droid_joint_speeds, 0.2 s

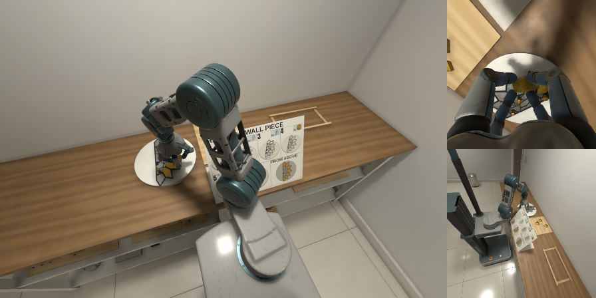R joints -7 -34 13 123 10 41 -59, 505 199 96, 12 -7 -99, -5 100 -7, 34, tips 0 -25 157, 27 0 157, 0 27 157, -27 0 157. Torso joints 576. Base. Camera 12 140 741, 59 -19 -79, -30 -95 0

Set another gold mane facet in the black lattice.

[-0.14, -0.19, 0.04, -0.06, 0.10, -0.01, -0.45, 0.88, 0.000, 0.000, 0.000, 0.000, 0.000, 0.000, 0.000, 0.000, 0.000, 0.000, 0.000, 0.000, 0.000, 0.000, 0.000, 0.00]
